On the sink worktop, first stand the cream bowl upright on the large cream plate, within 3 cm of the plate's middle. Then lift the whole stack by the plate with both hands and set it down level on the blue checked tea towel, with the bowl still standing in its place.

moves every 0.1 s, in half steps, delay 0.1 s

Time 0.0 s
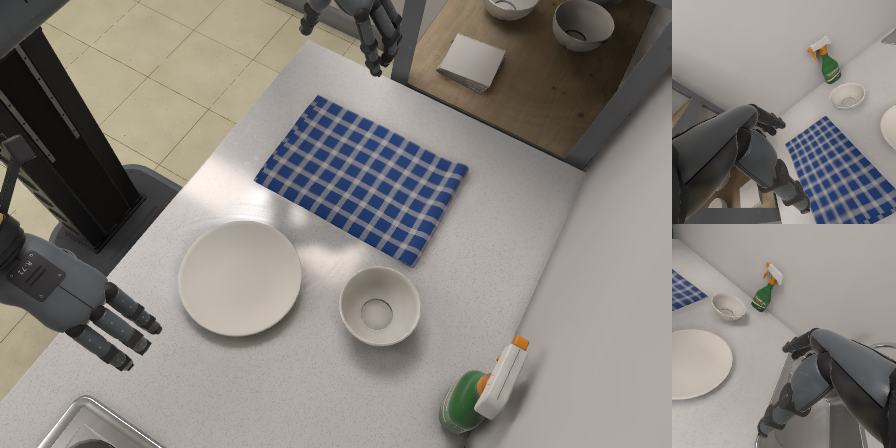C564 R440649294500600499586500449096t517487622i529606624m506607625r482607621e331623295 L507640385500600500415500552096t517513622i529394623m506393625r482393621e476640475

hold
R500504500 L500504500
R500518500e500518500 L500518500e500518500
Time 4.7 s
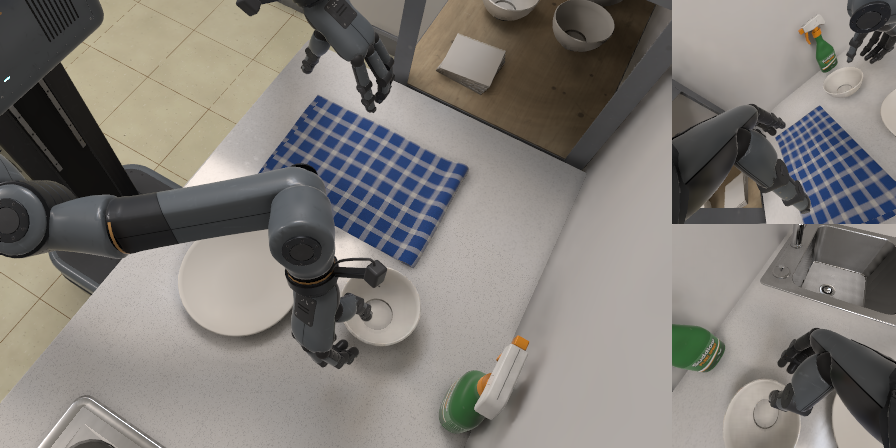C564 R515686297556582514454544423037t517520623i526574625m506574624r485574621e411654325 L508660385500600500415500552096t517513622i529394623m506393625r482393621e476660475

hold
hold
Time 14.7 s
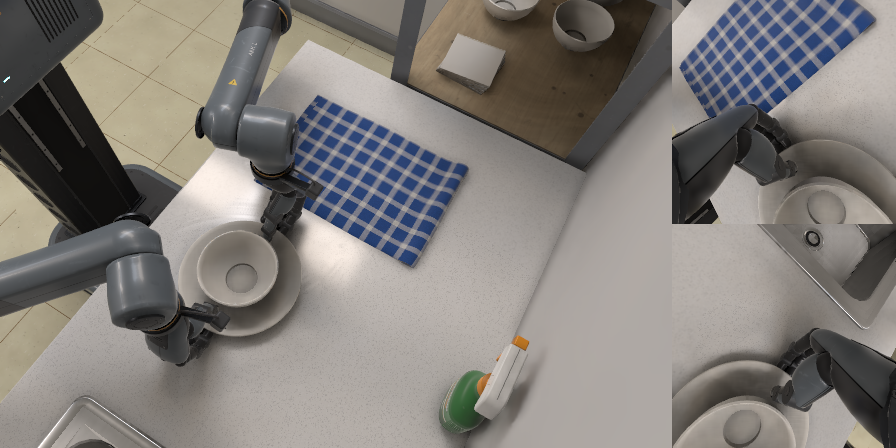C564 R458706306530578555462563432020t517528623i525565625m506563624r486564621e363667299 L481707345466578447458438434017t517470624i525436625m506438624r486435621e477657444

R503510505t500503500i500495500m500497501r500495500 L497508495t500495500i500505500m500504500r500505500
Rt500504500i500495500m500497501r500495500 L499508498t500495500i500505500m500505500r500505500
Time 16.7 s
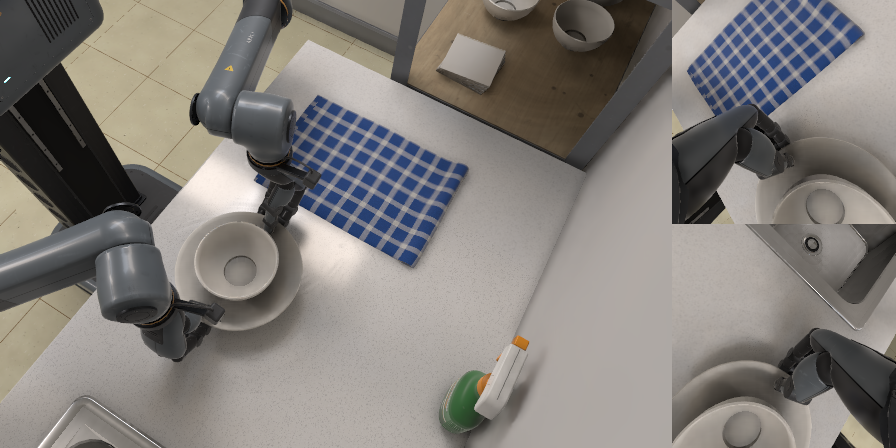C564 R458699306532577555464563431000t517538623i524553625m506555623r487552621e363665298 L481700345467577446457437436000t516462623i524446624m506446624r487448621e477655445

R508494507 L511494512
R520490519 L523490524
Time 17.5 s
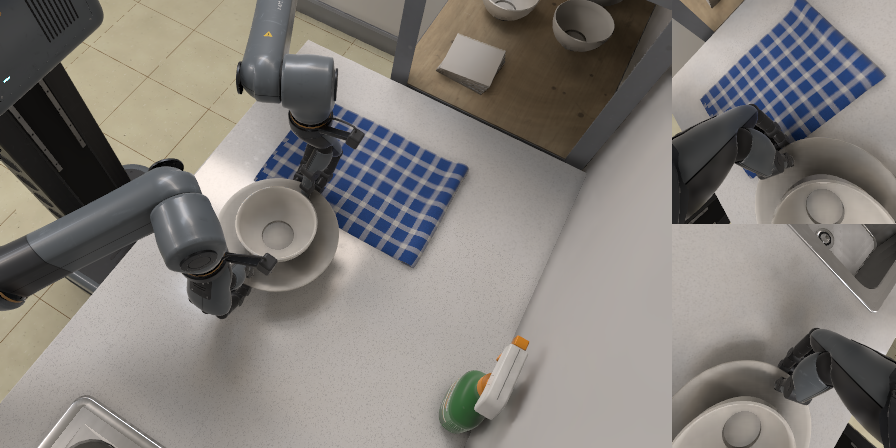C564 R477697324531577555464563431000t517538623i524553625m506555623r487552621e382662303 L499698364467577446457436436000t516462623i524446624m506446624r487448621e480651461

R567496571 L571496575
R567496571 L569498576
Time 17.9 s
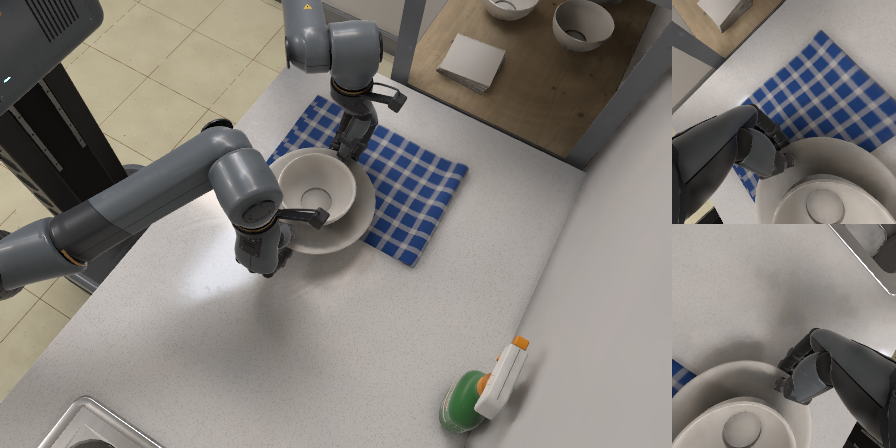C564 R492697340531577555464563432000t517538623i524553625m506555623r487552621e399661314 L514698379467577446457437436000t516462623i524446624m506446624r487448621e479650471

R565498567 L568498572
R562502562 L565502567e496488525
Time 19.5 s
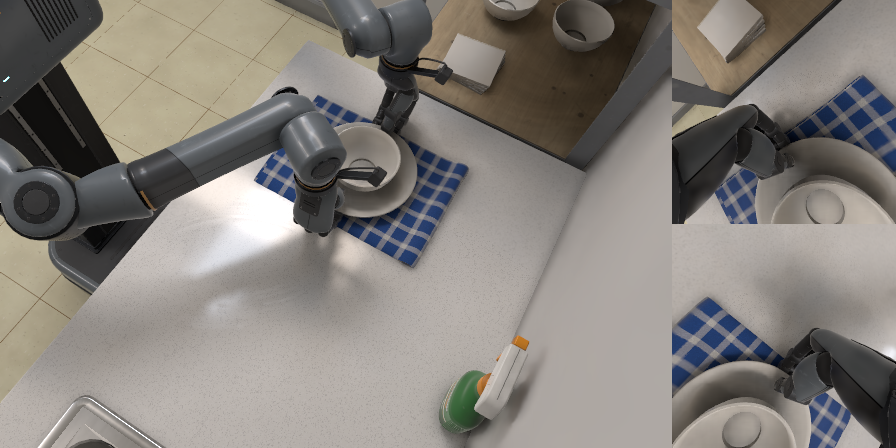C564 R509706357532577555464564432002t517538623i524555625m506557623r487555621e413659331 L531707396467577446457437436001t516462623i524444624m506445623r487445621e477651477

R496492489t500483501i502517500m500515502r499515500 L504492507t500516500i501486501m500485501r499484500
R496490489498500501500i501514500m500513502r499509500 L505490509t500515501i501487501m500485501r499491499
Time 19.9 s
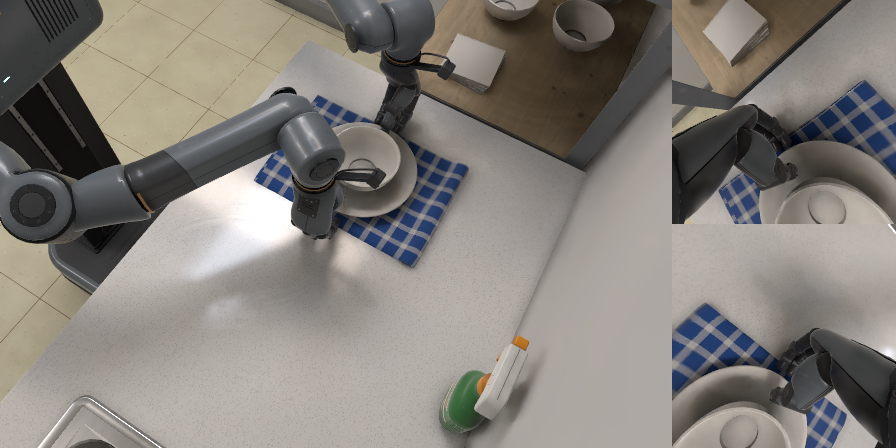C564 R508704355531578554464563431034t517522624i526571625m506573625r485569621e413658330 L533705399468578446457437435033t517478623i526429625m506427624r485430621e477650478

R492482486m500499500 L507482512t500499500m500499500
R490474487i500499500m500496500 L507472512500502500500i500501500m500503500
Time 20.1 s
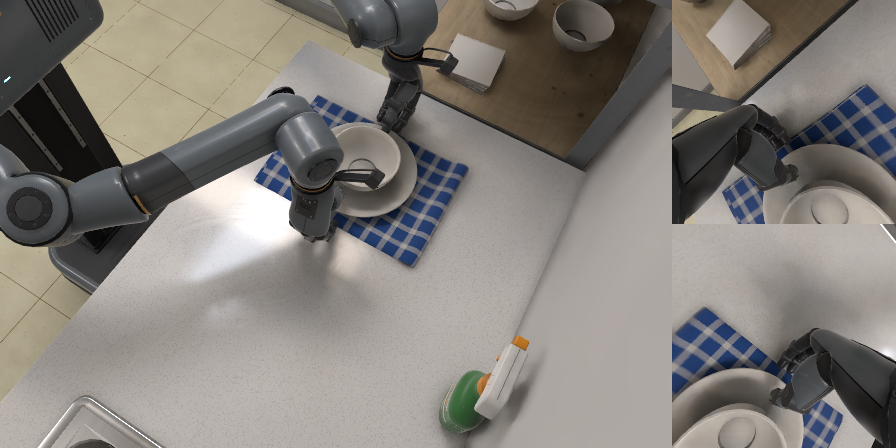C564 R507702353531578554464563431034t517522624i526571625m506574625r485571621e412658328 L534703400468578446457437435034t517478623i526429625m506425624r485430621e477649479

R490464490500498500500 L503464514500504500500m500504500
R485454494500492500500 L497456515500508500500
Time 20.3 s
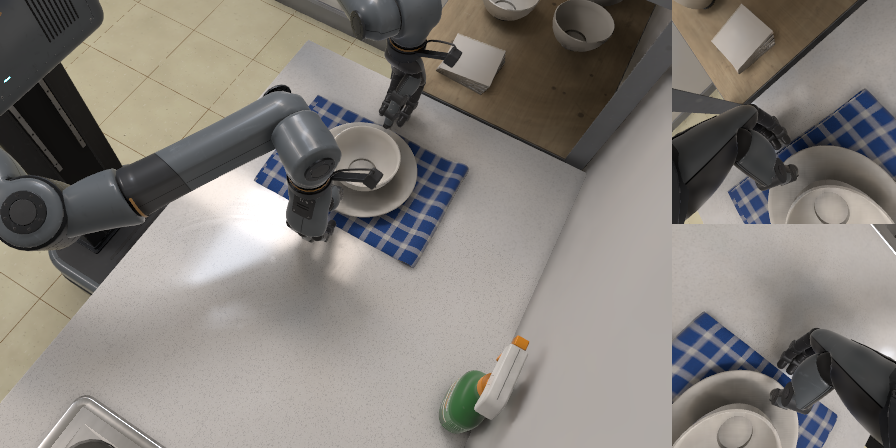C564 R506698352531578554464563431032t517523624i526571625m506571625r485571621e411657327 L534699402467578446456437436032t517477623i526429625m506428624r485429621e477647480

R481448499500488500500 L490448515500512500500
R478440505500484500500 L484440516500514500500m500501500
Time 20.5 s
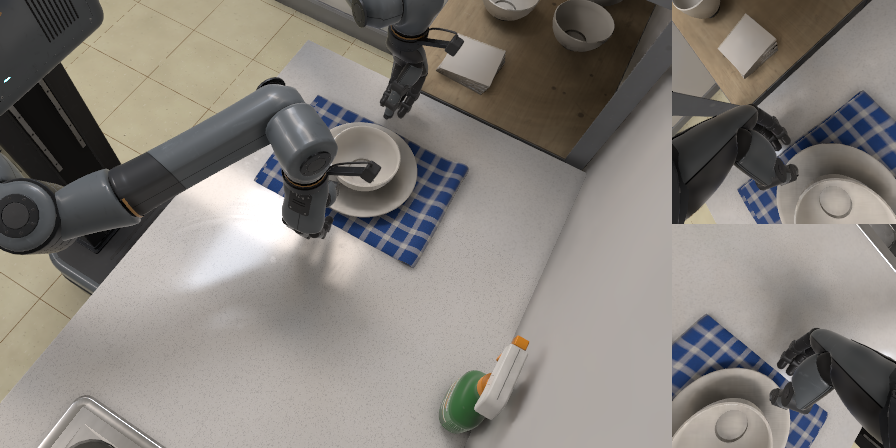C564 R504693352529578556467563429032t517523624i526570625m506571625r485571621e410655325 L533694403465578448453437438031t517477623i526430625m506429624r485429621e477645482

R478440510500482500500 L480440513500516500500
R481452511500484500500e498478488 L481452511500516500500
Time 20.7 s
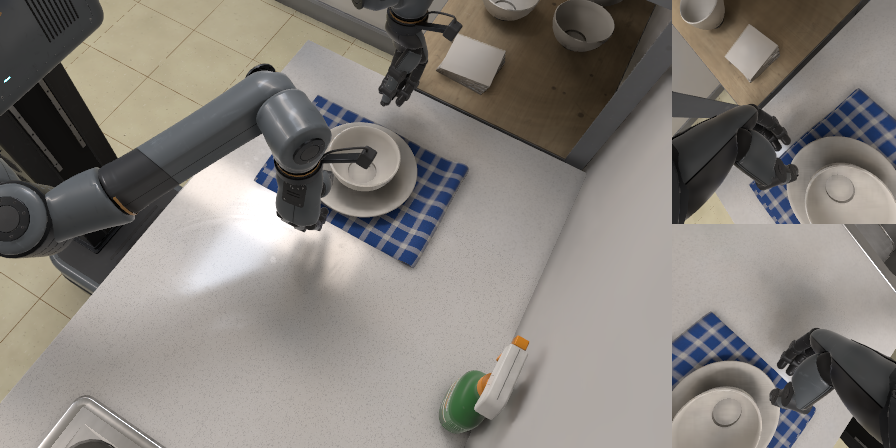C564 R501686353525578557473563427032t517523624i526570625m506571625r485571621e410653323 L531687405462578450450437441031t517477623i526430625m506429624r485429621e476642484

R486470508501488502500e498476488 L484468509501512502500
R493484504e498484492 L493484504501506502500
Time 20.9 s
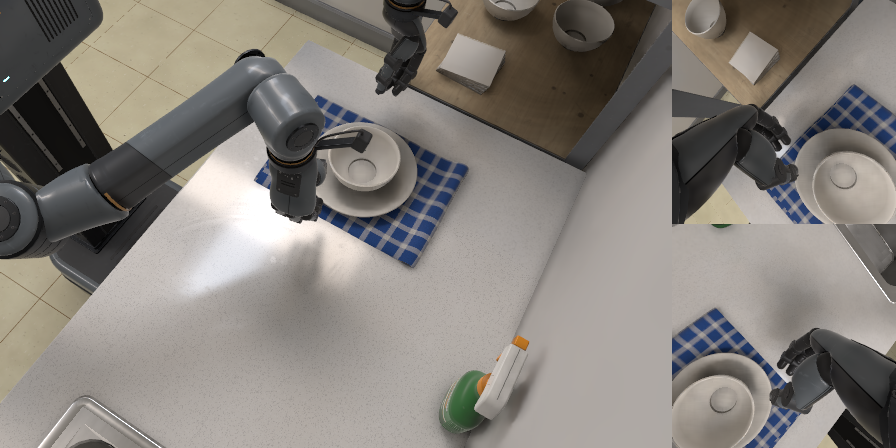C564 R499682354522578559476563426032t517523624i526570625m506571625r485571621e410651322 L529683406459578452447437443031t517477623i526430625m506429624r485429621e476641485

Re498494497
hold
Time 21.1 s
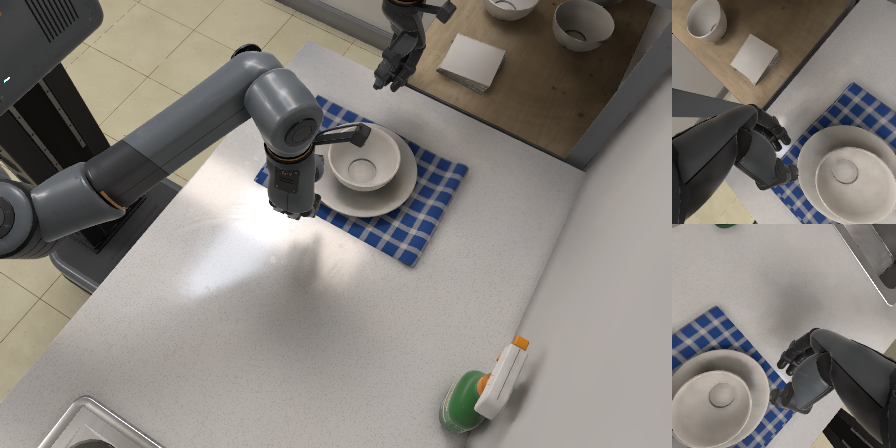C564 R499681354522578559476563426032t517523624i526570625m506571625r485571621e409650321 L529682406459578453447437443031t517477623i526430625m506429624r485429621e476641485

L500500500
hold
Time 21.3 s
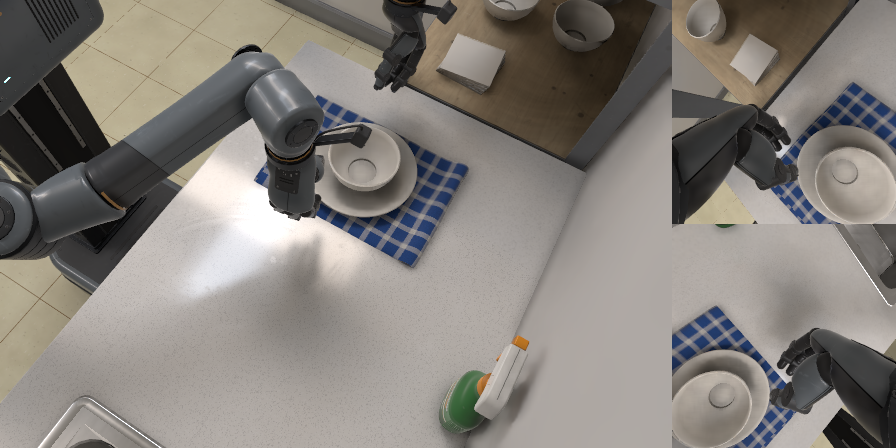C564 R499681354522578559476563426032t517523624i526570625m506571625r485571621e409650321 L529683406459578453447437443031t517477623i526430625m506429624r485429621e476641485

hold
hold
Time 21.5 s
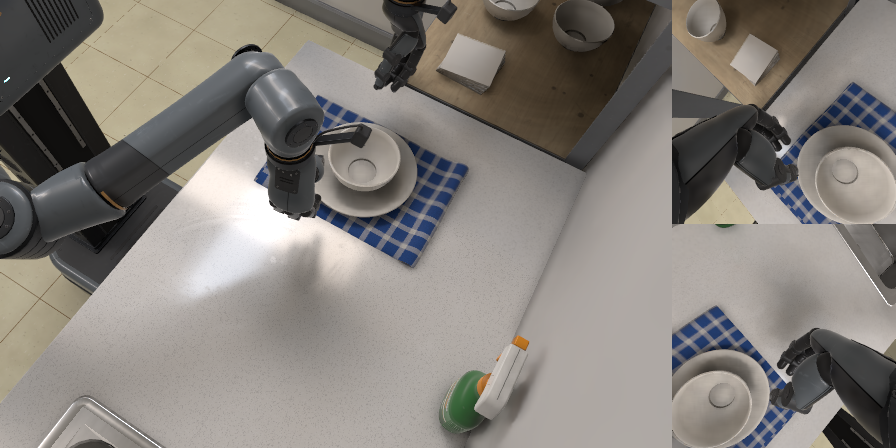C564 R499681354522578559476563426032t517523624i526570625m506571625r485571621e409650321 L529682406459578453447437443031t517477623i526430625m506429624r485429621e476641485

hold
hold
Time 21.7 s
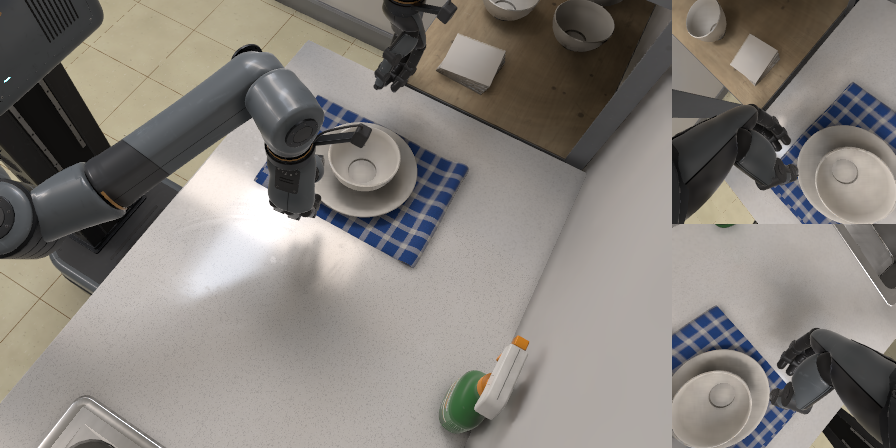C564 R499681354522578559476563426032t517523624i526570625m506571625r485571621e409650321 L529682406459578453447437443031t517477623i526430625m506429624r485429621e476641485

hold
hold
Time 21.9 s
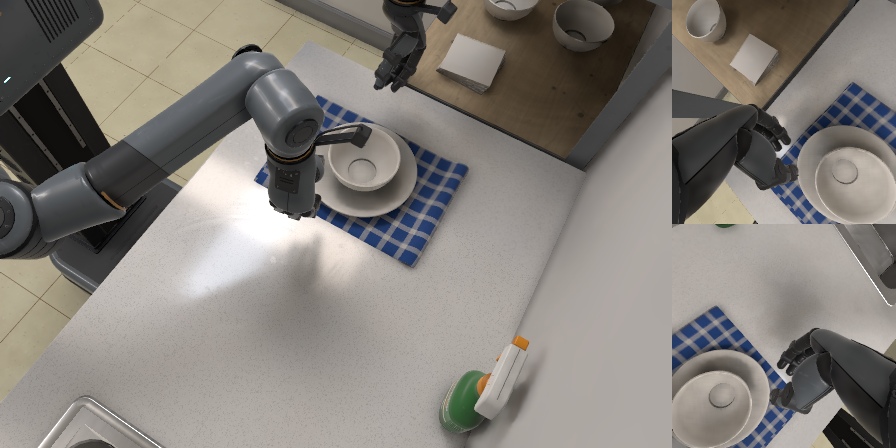C564 R499681354522578559476563426032t517523624i526570625m506571625r485571621e409650321 L529682406459578453447437443031t517477623i526430625m506429624r485429621e476641485

hold
hold
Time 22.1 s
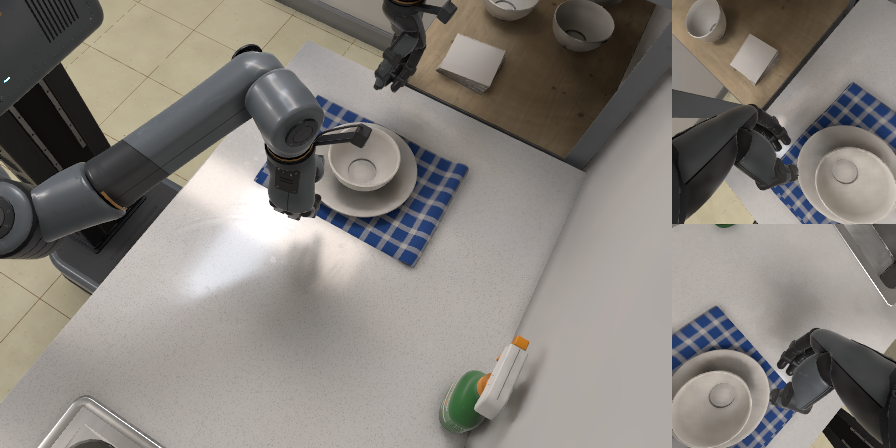C564 R499681354522578559476563426032t517523624i526570625m506571625r485571621e409650321 L529682406459578453447437443031t517477623i526430625m506429624r485429621e476641485

hold
hold
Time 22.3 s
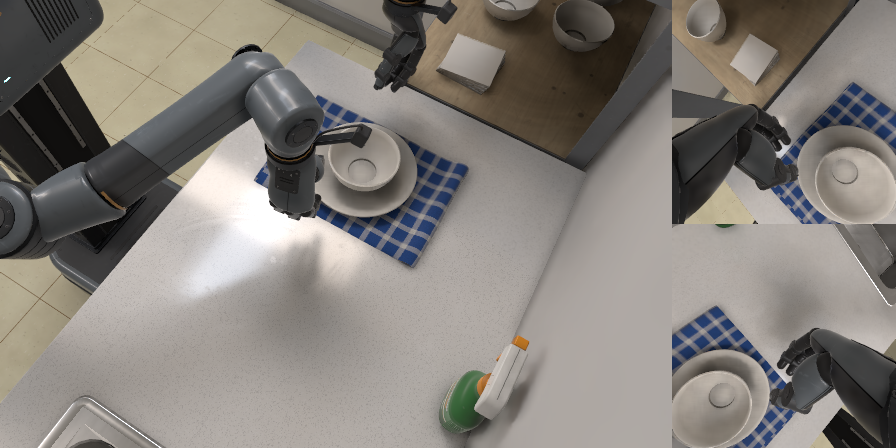C564 R499681354522578559476563426032t517523624i526570625m506571625r485571621e409650321 L529683406459578453447437443031t517477623i526430625m506429624r485429621e476641485

hold
hold
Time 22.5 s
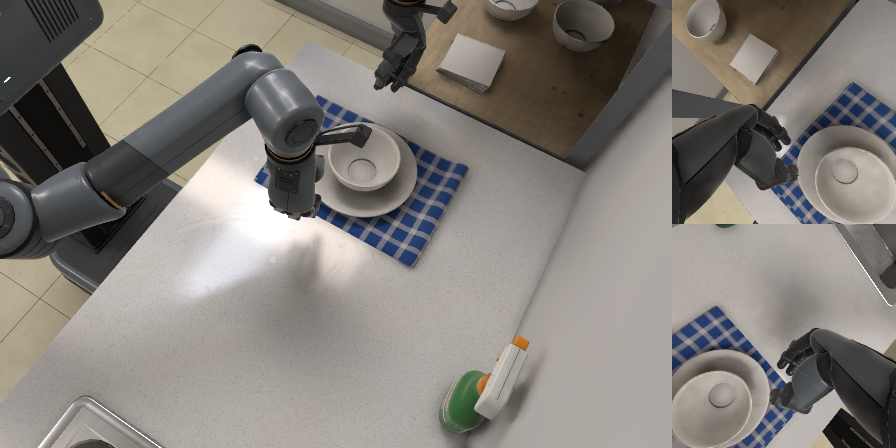C564 R499681354522578559476563426032t517523624i526570625m506571625r485571621e409650321 L529683406459578453447437443031t517477623i526430625m506429624r485429621e476641485

done
